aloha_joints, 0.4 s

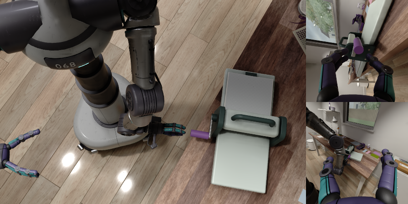R joints 131 67 32 116 25 -46 -43, 309 -117 412, 12 99 -7, 97 -10 24, 83, tips 0 -50 96, 8 49 97, -8 49 97. L joints 63 -6 16 67 69 102 5, 290 247 98, 35 93 -9, 8 -13 -99, 31, tips 0 22 96, 8 -20 97, -8 -20 97. Torso joints 433. Camera 461 120 1153, -26 6 -96, 23 97 -1
[1.108, -0.111, 0.273, 1.174, 1.196, 1.785, 0.093, 0.37, 0.000, 0.022, 0.096, 0.008, -0.020, 0.097, -0.008, -0.020, 0.097, 2.287, 1.162, 0.563, 2.024, 0.429, -0.797, -0.758, 1.00, 0.000, -0.050, 0.096, 0.008, 0.049, 0.097, -0.008, 0.049, 0.097, 0.433]

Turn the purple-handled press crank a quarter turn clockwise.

[1.384, -0.112, 0.424, 1.610, 1.286, 1.772, 0.226, 0.80, 0.000, 0.041, 0.096, 0.008, -0.041, 0.097, -0.008, -0.040, 0.097, 2.283, 1.162, 0.564, 2.023, 0.430, -0.797, -0.761, 1.00, 0.000, -0.050, 0.096, 0.008, 0.049, 0.097, -0.008, 0.049, 0.097, 0.434]
